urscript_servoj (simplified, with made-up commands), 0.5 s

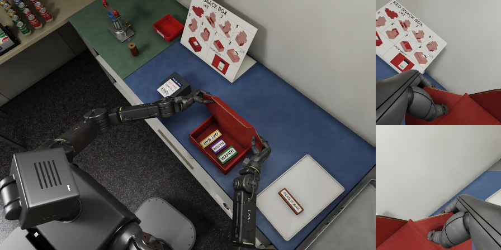R joints 22 51 -34 101 -4 -24 146, 624 -251 1034, 66 72 -19, 73 -68 -8, 3, tips 13 28 105, 18 43 106, 3 44 105, -11 43 103, -23 49 92. L joints 48 25 -61 82 3 -20 138, 670 -1 1034, 36 -91 -20, -92 -38 8, 1, tips 13 -30 105, 18 -43 105, 3 -45 105, -11 -45 102, -24 -48 92. Torso joints 801. Base. Camera 223 -360 1979, 27 35 -90, 61 -78 -12
right: servoj([0.3805, 0.8914, -0.6009, 1.7674, -0.0713, -0.4110, 2.5559])
right: rq_move(245)
right: set_thumb([0.013, 0.028, 0.105])
right: set_index([0.018, 0.043, 0.106])
right: set_middle([0.003, 0.044, 0.105])
right: set_ring([-0.011, 0.043, 0.103])
right: set_little([-0.023, 0.049, 0.092])
left: servoj([0.8406, 0.4441, -1.0697, 1.4230, 0.0522, -0.3465, 2.4033])
left: rq_move(252)
left: set_thumb([0.013, -0.030, 0.105])
left: set_index([0.018, -0.043, 0.105])
left: set_middle([0.003, -0.045, 0.105])
left: set_ring([-0.011, -0.045, 0.102])
left: set_little([-0.024, -0.048, 0.092])
set_torso([0.801])
set_base([0.000, 0.000, 0.0000])

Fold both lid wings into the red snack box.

right: servoj([0.2002, 0.5246, -0.4224, 1.9074, -0.5952, -0.8936, 2.5989])
right: rq_move(255)
right: set_thumb([0.016, 0.054, 0.093])
right: set_index([0.017, 0.031, 0.100])
right: set_middle([0.003, 0.040, 0.102])
right: set_ring([-0.010, 0.040, 0.101])
right: set_little([-0.023, 0.047, 0.092])
left: servoj([0.5182, 0.1715, -0.7684, 1.5629, -0.6160, -0.7747, 2.5468])
left: rq_move(255)
left: set_thumb([0.016, -0.055, 0.094])
left: set_index([0.017, -0.034, 0.100])
left: set_middle([0.004, -0.040, 0.102])
left: set_ring([-0.010, -0.041, 0.100])
left: set_little([-0.023, -0.046, 0.091])
set_base([0.000, 0.000, 0.0003])
